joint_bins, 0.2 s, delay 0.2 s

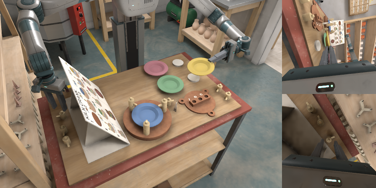R joints 89 72 -102 74 -87 78 44, 564 -665 910, 0 0 -100, -69 -73 0, 44. L joints 35 42 -36 77 132 -72 3, 625 191 930, 4 -99 -16, 1 -16 99, 5. Torso joints 734. Base. Camera 1323 -612 1640, -64 32 -70, 45 89 -1

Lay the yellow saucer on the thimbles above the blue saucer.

128 128 128 128 128 128 128 88 131 121 124 143 117 152 145 0 128 128 128 128
